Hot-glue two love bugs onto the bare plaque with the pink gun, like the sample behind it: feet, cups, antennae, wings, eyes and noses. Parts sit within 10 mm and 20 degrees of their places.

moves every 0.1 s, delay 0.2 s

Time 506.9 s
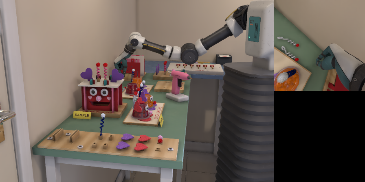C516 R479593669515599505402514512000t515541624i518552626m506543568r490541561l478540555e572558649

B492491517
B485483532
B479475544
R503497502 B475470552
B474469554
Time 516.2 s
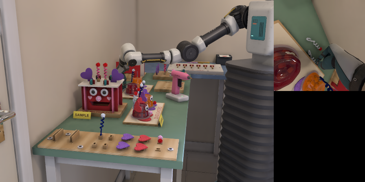C516 R481605648534586539406531512000t514540625i517551625m506543569r490541561l479540555e566553635

R499499509500496500500t501506498i500496498
R499499508500496500500
R499499508500497500500t502507498i501495498
R500499507500497501500
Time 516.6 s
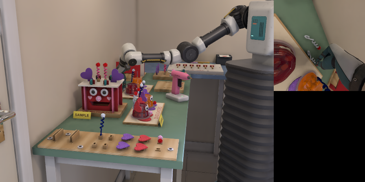C516 R480605651531586540405531508000t514540625i517551625m506543569r490541561l479540555e567555637

R500499507500497500500i501492498
Ri501494498
R501499502500499500500i501492498
Ri501495498
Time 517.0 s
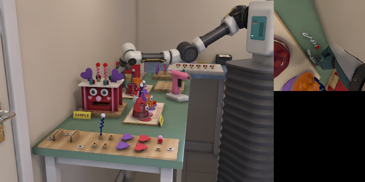C516 R479605654530586541405531504000t514541625i517551626m506543569r490541561l479540555e567555639

Ri501493498
hold
R502497500i501494498
R502495499t502505498i501496498
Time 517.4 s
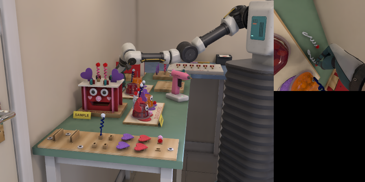C516 R479606654530586541405531503000t514541625i517551626m506543569r490541561l479540555e567555639

R504495499t501504499i500498500r500500501l500500501
R505496498t501502499i500502500m500500502r500499502l500499502
R505497498t501505499i500499500m500500503r500499503l501499503
R503497498t501506498i501496499m500500502r500500501l501500501
